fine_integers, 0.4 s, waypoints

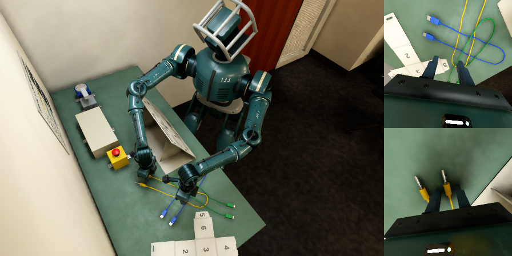R 567 -115 12, 0 1 -100, -99 -14 0, 35. L 622 124 142, 1 0 -100, -100 -6 -1, 46. Base. Camera 964 264 1089, -57 -24 -79, -45 89 6
56669,-11471,1223,-23656,20617,131,3476,62240,12410,14200,-22815,21536,-105,4559,0,0,0

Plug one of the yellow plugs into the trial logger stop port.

56651,-11454,1314,-23642,20610,139,0,62221,12413,14231,-22815,21536,-104,4559,9,1,-2
